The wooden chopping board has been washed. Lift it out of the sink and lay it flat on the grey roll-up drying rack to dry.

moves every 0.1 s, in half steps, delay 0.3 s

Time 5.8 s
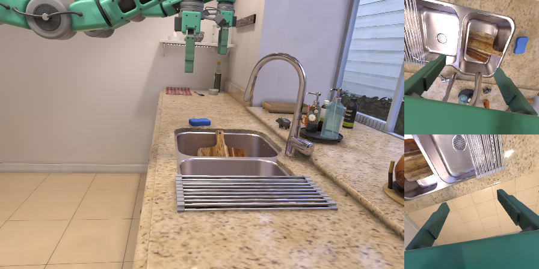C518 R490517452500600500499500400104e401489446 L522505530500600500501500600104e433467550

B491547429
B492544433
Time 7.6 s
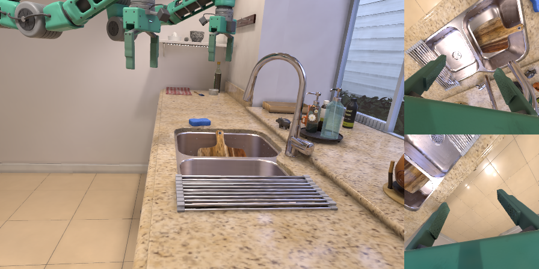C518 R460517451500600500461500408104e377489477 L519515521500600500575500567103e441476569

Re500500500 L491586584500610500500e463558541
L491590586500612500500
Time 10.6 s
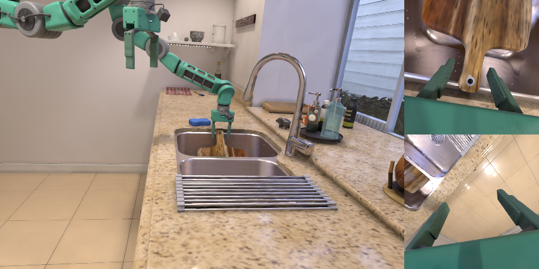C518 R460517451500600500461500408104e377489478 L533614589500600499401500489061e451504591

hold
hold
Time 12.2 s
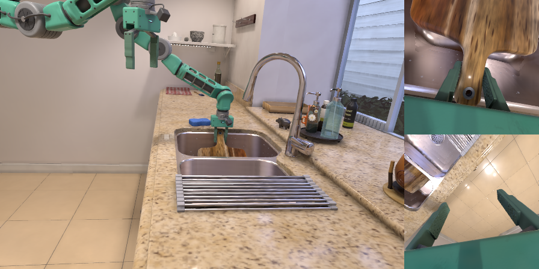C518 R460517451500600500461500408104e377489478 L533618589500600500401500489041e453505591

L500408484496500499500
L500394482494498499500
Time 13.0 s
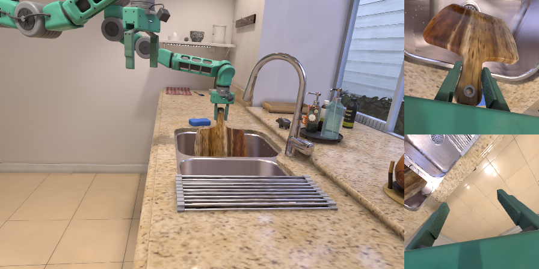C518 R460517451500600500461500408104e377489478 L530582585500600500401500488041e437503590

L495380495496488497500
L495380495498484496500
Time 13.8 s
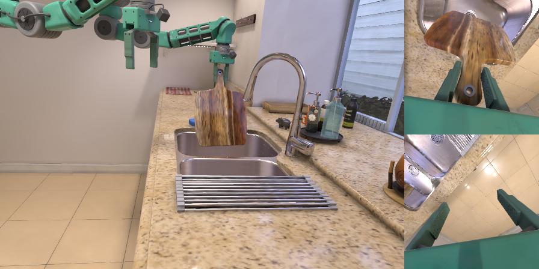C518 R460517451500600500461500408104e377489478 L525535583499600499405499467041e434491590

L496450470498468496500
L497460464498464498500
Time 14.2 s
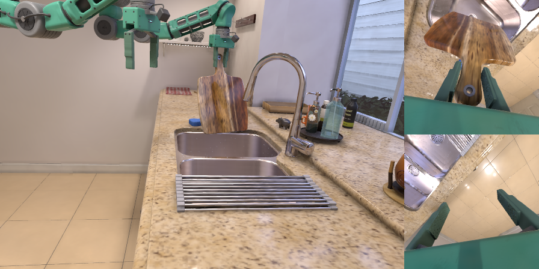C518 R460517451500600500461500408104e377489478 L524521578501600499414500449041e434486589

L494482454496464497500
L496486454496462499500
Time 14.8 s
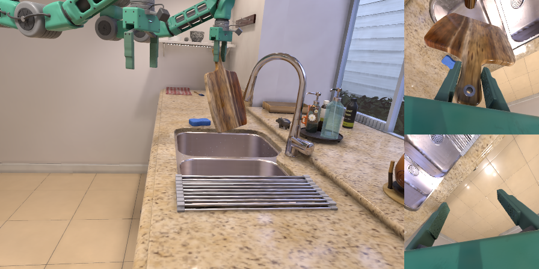C518 R460517451500600500461500408104e377489478 L522516564501600499443500418041e435486585

L504494441498464498500e511494478
L504494441498464498500e509488479
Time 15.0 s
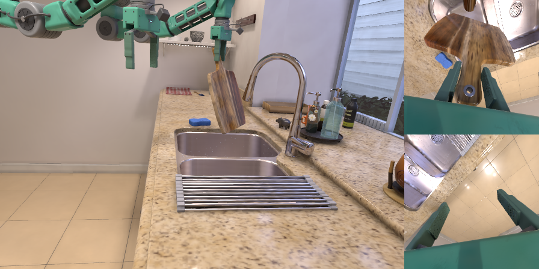C518 R460517451500600500461500408104e377489478 L522515558502600499455500411041e436487583

L503494445498466498500e508490481
Re500502500 L502494453498470498500e506488481
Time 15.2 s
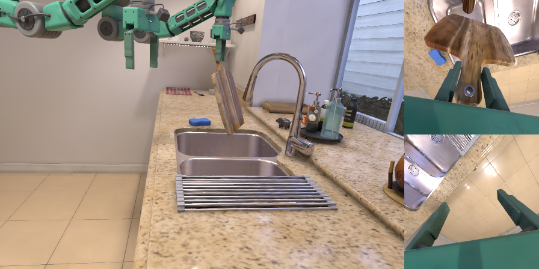C518 R460517451500600500461500408104e377489478 L522515552502600499468500405041e438486581

Re500504500 L501494464498478496500e504490485
L503494475499484496500e503494490
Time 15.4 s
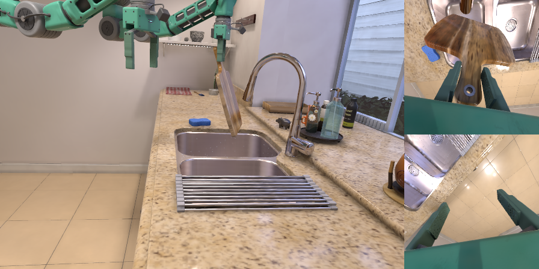C518 R460517451500600500461500408104e377488478 L522515546502600499480500402041e439485579

L502494488
hold
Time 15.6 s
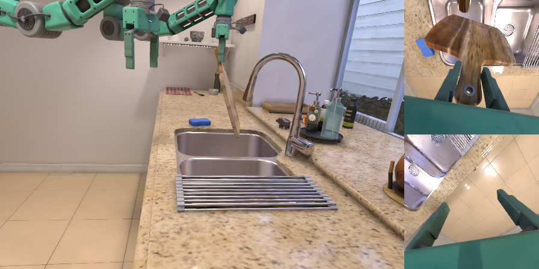C518 R460517451500600500461500408104e377489478 L522515542502600499489499401041e439484577

hold
hold
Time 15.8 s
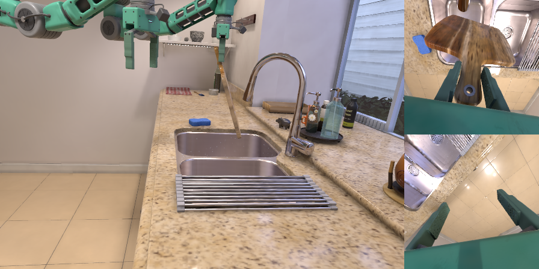C518 R460517451500600500461500408104e377489478 L523515541502600499493500400041e440484576

hold
L502494500499498496500
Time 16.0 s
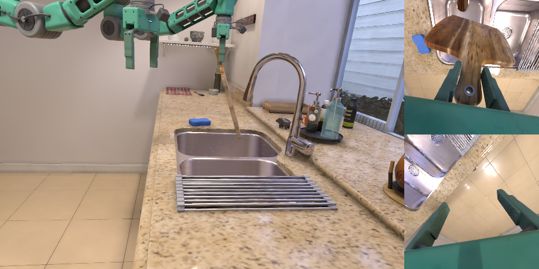C518 R460517451500600500461500408104e377489478 L522515541502600499492499400041e439484577

B501497500
L502496500502500498500 B505491498
B511482495
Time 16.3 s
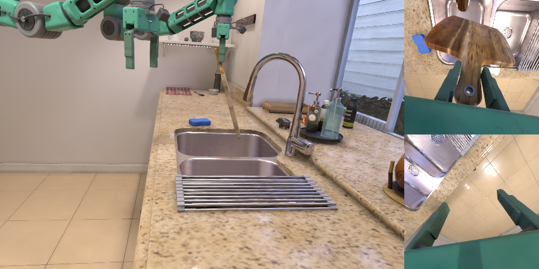C518 R460517451500600500461500408104e377489477 L522515541502600499492499400041e439484577

B516472492
B521463490
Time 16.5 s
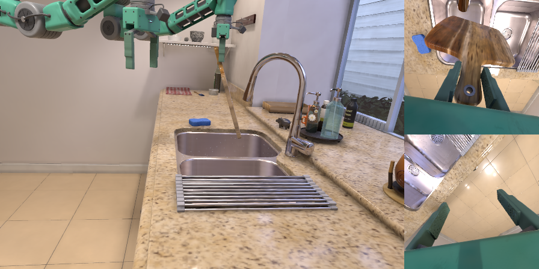C518 R460517451500600500461500408104e377489476 L522515540503600500493500400041e439484575

B526456488
B530451486
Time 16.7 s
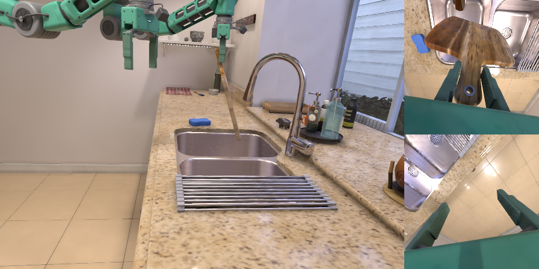C518 R460517445500600500460500408104e377489470 L523515534502600500492501400041e441484568

B533447485
B535444484
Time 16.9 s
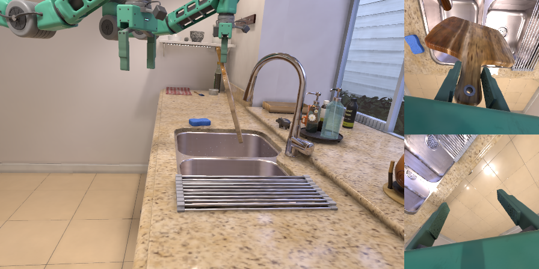C518 R460517434500600500459500409104e377489459 L524515522502600500490500400041e443484556

B536443483
B537444483
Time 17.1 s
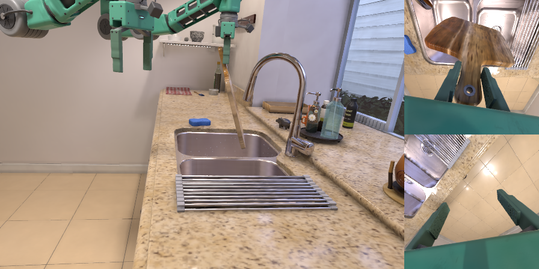C518 R460517419500600500457500410104e377489446 L526515506502600500488500401041e445484541

B535447485
B533450486
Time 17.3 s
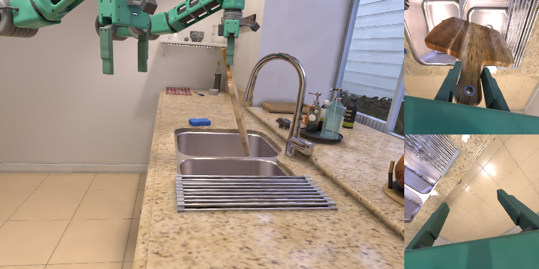C518 R459517403500600500454500411104e378489431 L527515488502600500486500401041e448484525

B530454487
B526461488
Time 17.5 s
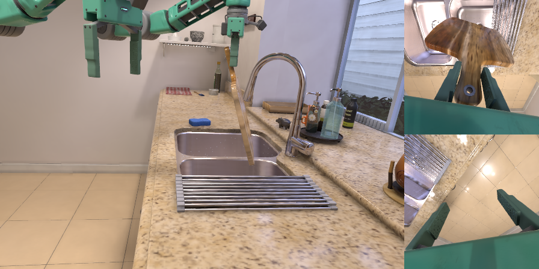C518 R458517387500600500452500412104e378489418 L529515470502600500483500401041e450484510

B522468491
L502494502 B516477493
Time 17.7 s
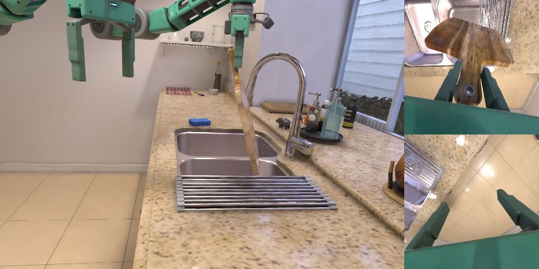C518 R457517372500600500450500413104e377489406 L529515454503600500481500402041e451484496

B509486496
B503495498
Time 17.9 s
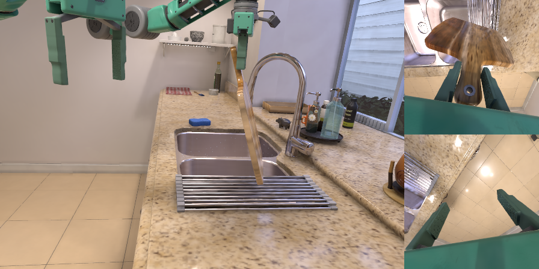C518 R456517362500600500449500414104e377489397 L530515442502600499479500402041e453484487

hold
hold
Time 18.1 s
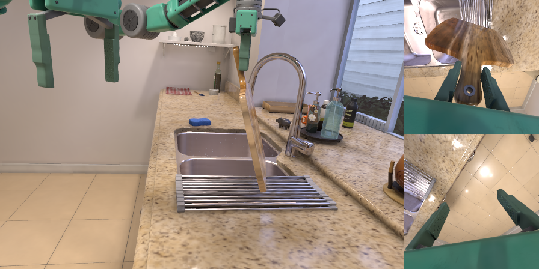C518 R456516355500600500448500415104e377489393 L530515435502600499479500402041e453484482

hold
hold
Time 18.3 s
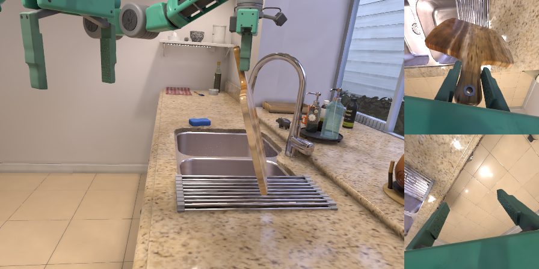C518 R456517355500600500448500415104e377489393 L530515434502600499478500402041e453484482

L520494499500494498500
L544496498500488498500
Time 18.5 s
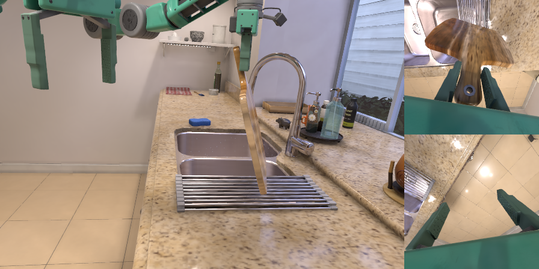C518 R456517355500600500448500415104e377489393 L530515435503600500479500402041e453484482

L574494494499482496500
L590492492499478496500
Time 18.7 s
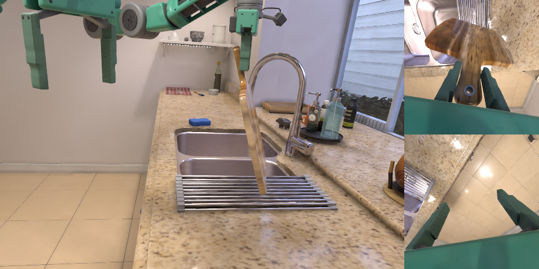C518 R456517355500600500448500415104e377489393 L530515435502600500479500402041e454484482

L604492491500476498500
L608494492500474498500
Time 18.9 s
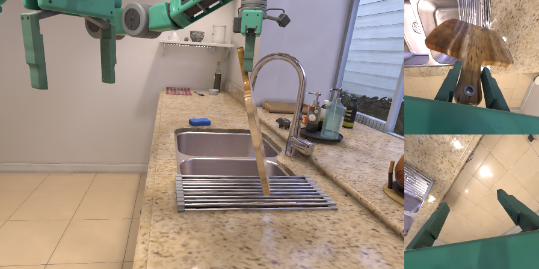C518 R456517355500600500448500415104e377489393 L536515435502600500484500401041e459482480

L598496491501476496500
L580500496501480496500
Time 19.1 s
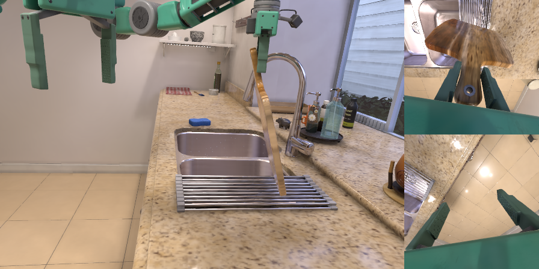C518 R456517355500600500448500415104e377489393 L546515434502600500493500400041e468479477

L554512495500486498500
L532522498500490498500
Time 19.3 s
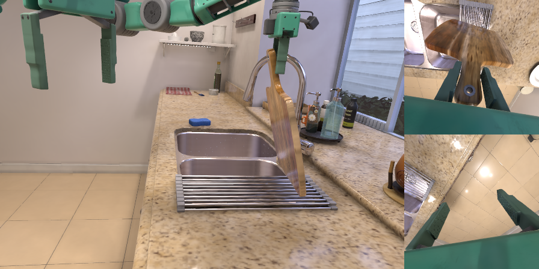C518 R456517355500600500448500415104e377489393 L557515433502600499502499400041e476475474

L508534497501496496500
L489536495503498490500
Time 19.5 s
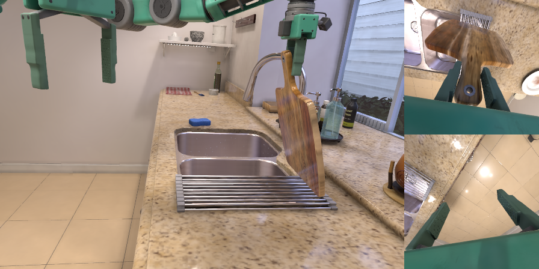C518 R456517355500600500448500415104e377489393 L564516432503600500509500400041e480472473

L465536492502500484500
L443532493503500477500
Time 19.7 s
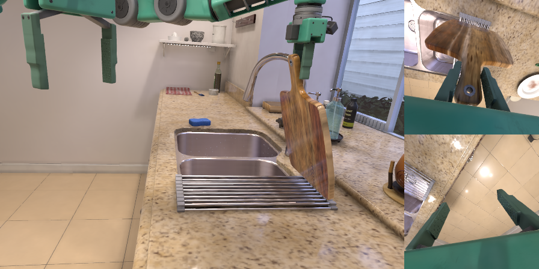C518 R456517355500600500448500415104e377489393 L567520432503600500512500401041e481473473

L428532491504500471500
L420538488504500469500
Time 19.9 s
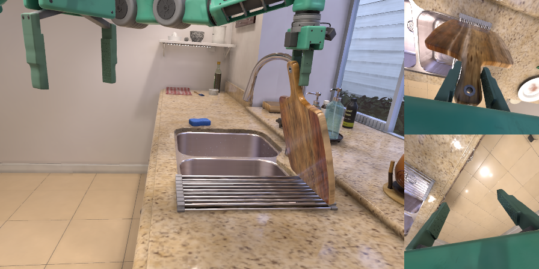C518 R456517355500600500448500415104e377489393 L565524432508600501512500401041e475481474

L418550490502500467500
L416558491502500467500
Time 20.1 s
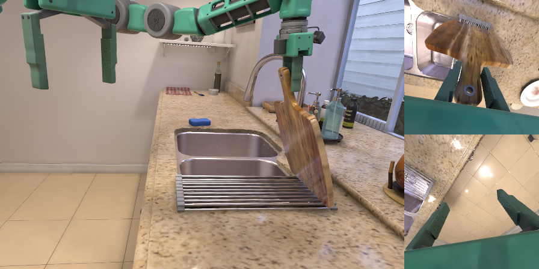C518 R456517355500600500448500415104e377489393 L558527431518598503512500401041e465491476

L418564490502500467500
L424570490502500466500
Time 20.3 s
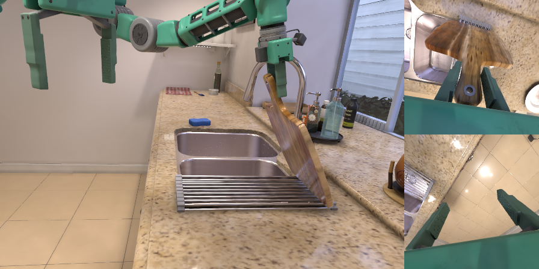C518 R456517355500600500448500415104e377489393 L550531430530595505512501401041e453501479

L430574491502500466500
L434580490504502465500
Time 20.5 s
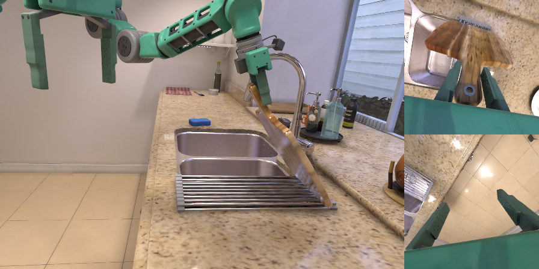C518 R456517355500600500448500415104e377489393 L541538429542590506512501401041e441508484

L442584491502502466500
L447586493502502466500
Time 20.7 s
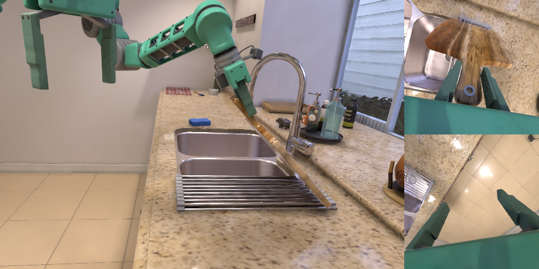C518 R456517355500600500448500415104e377489393 L533545428554584508513501401041e432514490

L453590492501500464500
L459594493501500464500
